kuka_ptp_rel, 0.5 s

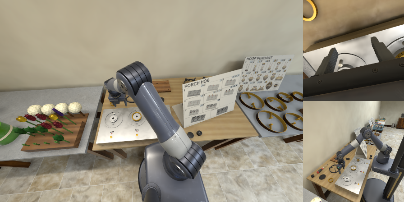R joints -40 56 67 0 57 40, 484 353 112, 0 0 -100, -1 -100 0, 73. Torso joints 582. Base. Camera 14 149 778, 59 -5 -81, -9 -100 0

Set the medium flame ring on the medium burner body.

PTP_REL {A1 0.11, A2 -0.15, A3 0.22, A4 0.08, A5 -0.12, A6 -0.15}
SET_base({forward 1.5, left 127.2, turn_left -0.22})
